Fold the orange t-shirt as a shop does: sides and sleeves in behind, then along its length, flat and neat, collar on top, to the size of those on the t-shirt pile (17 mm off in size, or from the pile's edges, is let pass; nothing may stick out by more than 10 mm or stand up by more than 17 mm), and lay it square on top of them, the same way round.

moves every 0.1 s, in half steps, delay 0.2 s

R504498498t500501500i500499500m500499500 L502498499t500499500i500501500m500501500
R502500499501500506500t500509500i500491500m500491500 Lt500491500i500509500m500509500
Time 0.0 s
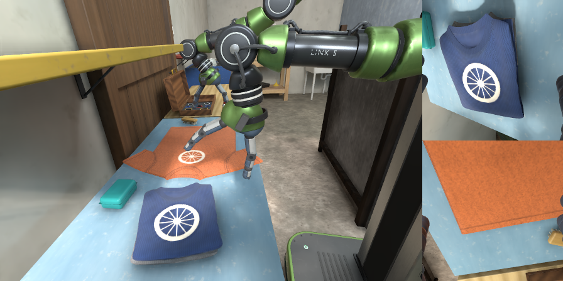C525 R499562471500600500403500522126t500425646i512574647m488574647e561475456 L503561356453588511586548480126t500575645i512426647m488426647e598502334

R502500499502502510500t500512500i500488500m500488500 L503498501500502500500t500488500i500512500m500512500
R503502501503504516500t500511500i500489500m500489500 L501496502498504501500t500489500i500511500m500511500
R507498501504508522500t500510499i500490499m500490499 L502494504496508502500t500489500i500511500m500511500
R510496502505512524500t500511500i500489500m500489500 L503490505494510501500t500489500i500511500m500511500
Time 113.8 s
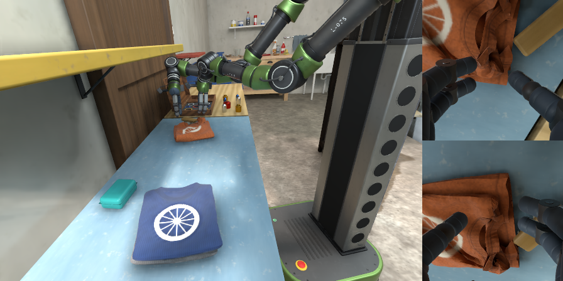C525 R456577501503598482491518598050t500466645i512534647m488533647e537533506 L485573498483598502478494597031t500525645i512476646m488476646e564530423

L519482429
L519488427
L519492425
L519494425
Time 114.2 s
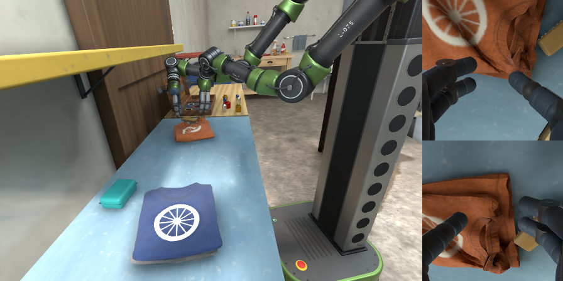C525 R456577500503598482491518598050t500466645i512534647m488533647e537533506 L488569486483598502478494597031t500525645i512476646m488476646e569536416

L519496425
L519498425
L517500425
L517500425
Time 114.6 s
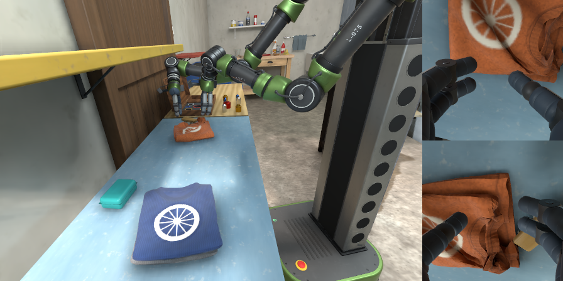C525 R456577501503598482491518598050t500466645i512534647m488533647e537533506 L491569473483598502478494597031t500525645i512476646m488476646e574541408

L517502425
L515502425
L515504425
L515504427
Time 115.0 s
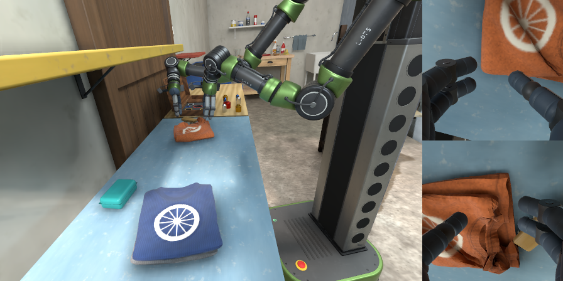C525 R456577501503598482491518598050t500466645i512534647m488533647e537533507 L494569460483598502478494597031t500525645i512476646m488476646e578545402

L513506431
L511504437
L510504446
L508502452
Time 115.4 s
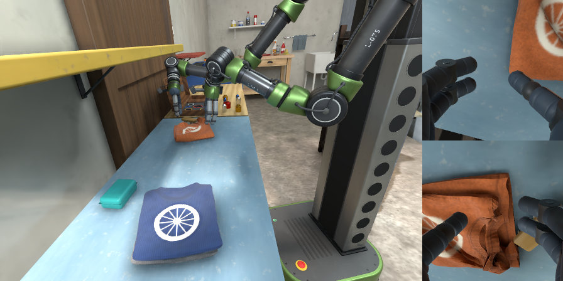C525 R456577500503598482491518598050t500466645i512534647m488533647e536533507 L496570448483598502478494597031t500525645i512476646m488476646e583547396

L508502460
L507502466
L507502472
L505502480
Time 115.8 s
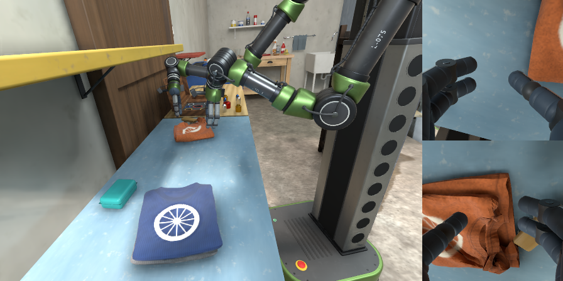C525 R456577501503598482491518598050t500466645i512534647m488533647e536533507 L497571440483599502478494597031t500525645i512476646m488476646e586548393

L503500488
hold
hold
hold
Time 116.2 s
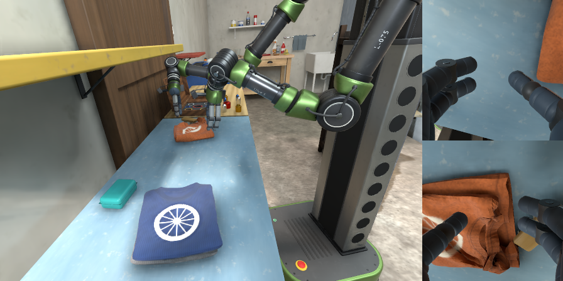C525 R456577501503598482491518598050t500466645i512534647m488533647e536533507 L497571438483599502478494597031t500525645i512476646m488476646e587549392

R502496496502500502500t500504500i500495499m500495499 Lt500502500i500498500m500498500
R504496492t500505500m500494499 L502500502
R505496484t500505500i500495500 L502500506498500500500
R505496476502498500500t500505500i500496500m500496500 L500502510
R507496466t500502500i500499500m500499500 L501502514
R506496458504498500500t500509498i500493499m500493499 L499504518
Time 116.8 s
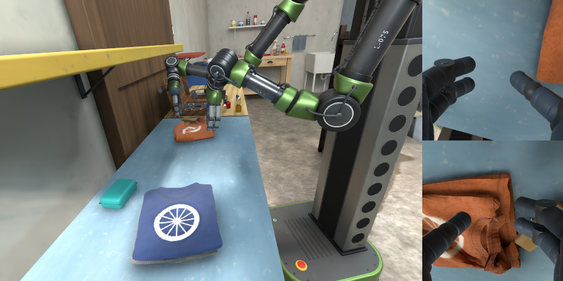C525 R456577499502599483491517598040t500471645i512529646m488528646e537534505 L497571438483599501478495597035t500527646i512475646m488474646e586548393

R508496450504498500500t500503500i500498500m500498500 L499504524498502500500
R510494442506496500500t500508498i500493499m500494499 L497506526
R511494437504496500500t500497501i500501501m500502501 L497508530
R511496435504496500500 L497508530498500500500
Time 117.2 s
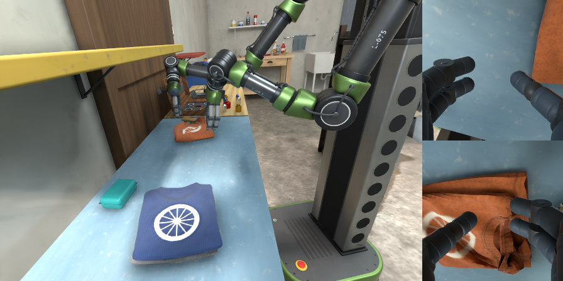C525 R457577492503599485489515598030t500477645i512525646m488524646e538535502 L496572442483599500478496598035t500527646i512474646m488474646e585548394

R511500435504496500500 L497508530
R511500435506496500500 L499510530498502500500
R513502433506496500500 L499514528
R513504433506496500500 L499514528498502500500
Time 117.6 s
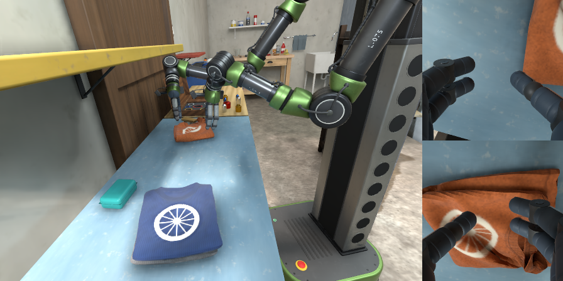C525 R458577481503599488487512598034t500474645i512525647m488525647e540536496 L496574447483599499479497598035t500527646i512474646m488474646e583547397

R515508435504496500500 L497514528
R515510437504496500500 L497516528498500502500
R515512437504496500500 L497518526498500502500
R515512439504496500500 L499518524
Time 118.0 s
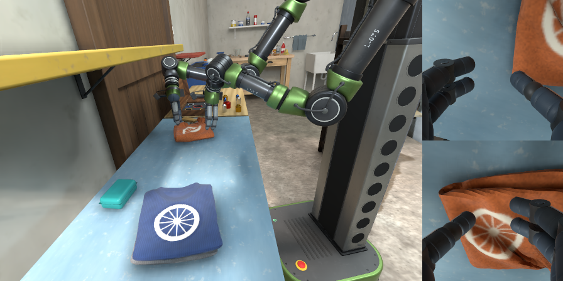C525 R460578470504600492484509598034t500474645i512525647m488525647e541537492 L495577453484599498480498598035t500527646i512474646m488474646e582546399

R514512445504496500500 L499514522498502500500
R512510451504498502500 L499514518
R510508460504498502500 L499510516
R509506468 L500508512
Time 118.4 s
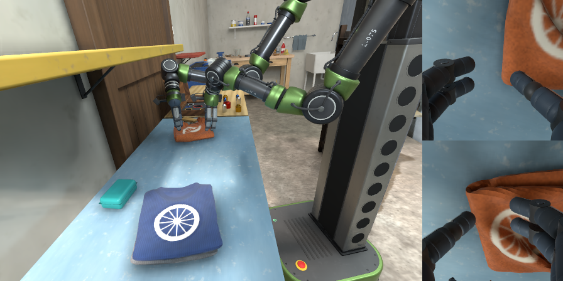C525 R463580460504600494482506598034t500474645i512525647m488525647e543538487 L494580457483599497480500598035t500527646i512474646m488474646e580545401

R507504478502498500500 L502504508
R505504486 L502504504
L502502502
hold
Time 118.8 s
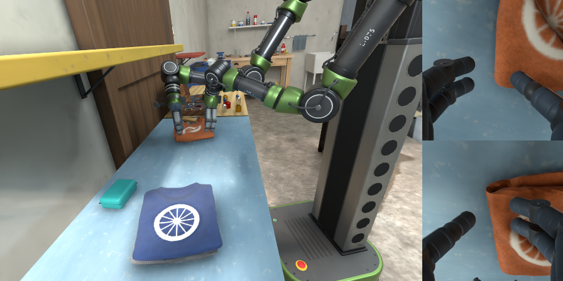C525 R464582454504600496481504598034t500474645i512525647m488525647e543538486 L494581459483599497481500598035t500527646i512474646m488474646e580545401

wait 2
R502500500 L502500498
R502504500 L502504498
R504508500 L500510500
R504512500 L500514500498500500500
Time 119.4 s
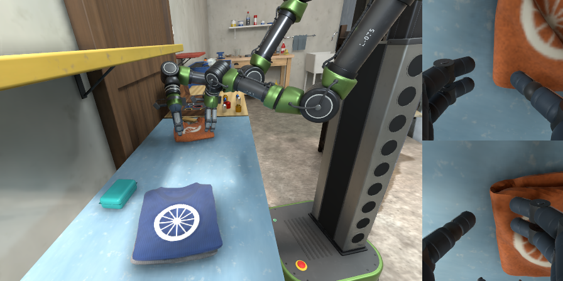C525 R464582454504600496481504598034t500474645i512525647m488525647e543538485 L494582460483599497481500598035t500527646i512474646m488474646e580545401

R504516500 L500518500
R504520500498500500500 L500520500
R504522500 L500522500
R504522500 L500522500
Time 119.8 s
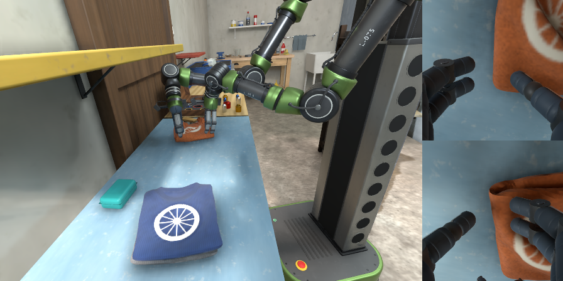C525 R464585454504600496481504598034t500474645i512525647m488525647e544539486 L494585460483598496481501598035t500527646i512474646m488474646e580545402

R504520500 L500522498
R504518500500500500500 L500520498
R502514500 L500514498
R502510500 L502510500
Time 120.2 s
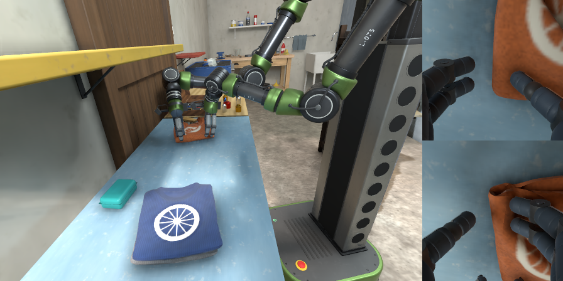C525 R464589454504600495481505598034t500474645i512525647m488525647e544539486 L493589460483598496481501598035t500527646i512474646m488474646e580545401

hold
hold
hold
hold
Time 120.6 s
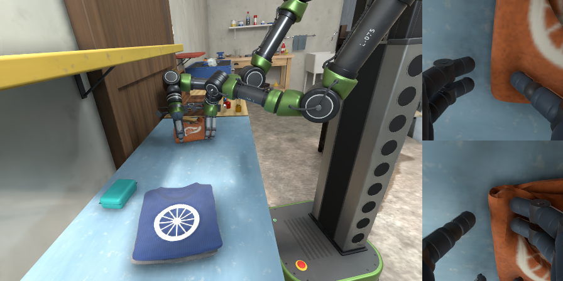C525 R464591454504600495481505598034t500474645i512525647m488525647e544539486 L493591460483598496481501598035t500527645i512474646m488474646e580545401

hold
Ri500500499
R502500498 L500502498
R504502498
hold
R502502500 L502500500
Rm500500499 L502502500
R502502500i500500501
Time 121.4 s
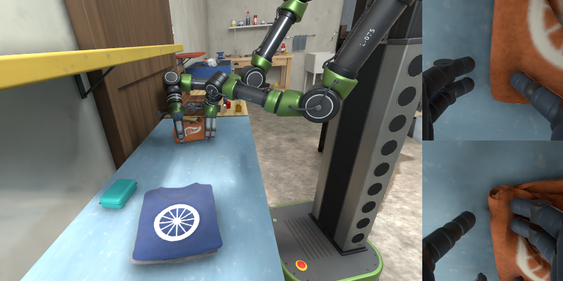C525 R465591454504600495481505598034t500474645i512526646m488525647e545539486 L493591460483598496481501598035t500527645i512474646m488474646e580545401

L502502498
Rm500501500 L502502498
R502502498
Rm500501501
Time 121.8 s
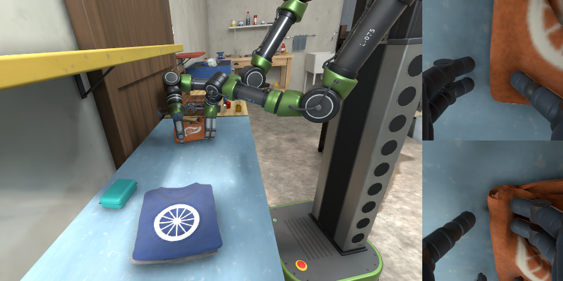C525 R464591454504600495481505598034t500474645i512525646m488525646e545539486 L493591460483598496481501598035t500527645i512474646m488474646e580545401

hold
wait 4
Rt500505500i500495500m500496500 L500500500t500495500i500504500m500504500
R502502502 L500500502
R502502504t500505500i500495500m500495500 L500500504t500495500i500504500m500504500
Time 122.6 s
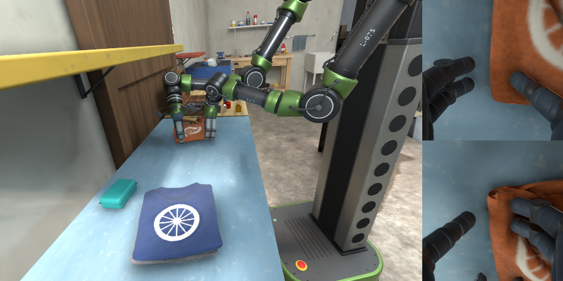C525 R464591454504600496481505598033t500475645i512525647m488525646e544539486 L493592460483598496481501598034t500526645i512475646m488475646e580545401

R502502504t500505500i500495500m500496500 L500500504t500495500i500504500m500504500
R502500504t500505500i500495500m500496500 L500500504t500495500i500504500m500504500
R500500504t500505500i500495500m500496500 L500500504t500495500i500504500m500504500
R500500504t500505500i500495500m500496500 L502500504t500495500i500504500m500504500
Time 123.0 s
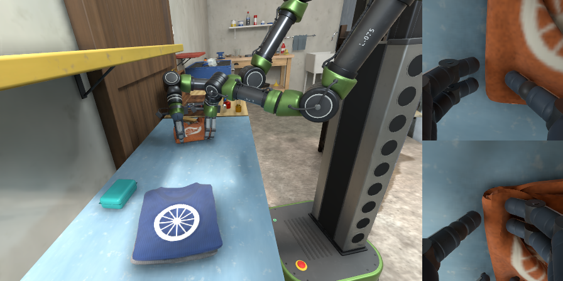C525 R464591455504600496481505598021t500481645i512519646m488520646e545539486 L493592461483598496481501598022t500520645i512480646m488480646e580545402

R500502504t500505500i500495500m500496500 L502500504t500495500i500504500m500504500
R502502506t500505500i500495500m500496500 L500500504t500495500i500504500m500504500
R502502506t500505500i500495500m500496501 L500500504t500495500i500504500m500504500
R502502506t500505500i500495500m500496501 L500500506t500495500i500504500m500504500
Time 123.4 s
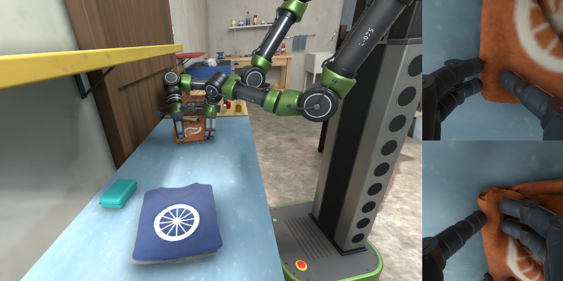C525 R464591456504600496481505598011t500487646i512515647m488515646e544539487 L492592462483598496480501598013t500514645i512484646m488484646e579545402

R500502504t500506500i500495500m500496500 L500500506t500495500i500504500m500504500
R500502504t500506500i500495500m500494500 L500502504t500495500i500504500m500505500
Rt500507499i500494500m500494500 Lt500495500i500504500m500505500
R502504502t500502499i500494500m500494500 Lt500494500i500505500m500506500
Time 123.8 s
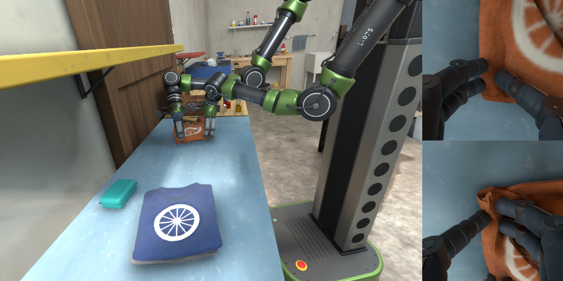C525 R464591457504600495481505598004t500490647i512511647m488512647e544539487 L492592463483598496480501598005t500510646i512488647m488487647e579544403

Ri500493499m500493499 Lt500494499i500505500m500507499
Ri500492499m500492499 Lt500493499i500506500m500508499
R504502500i500492499m500492499 Lt500497499i500506499m500503498
Rt500505498i500497499m500497499 Lt500499499i500507499
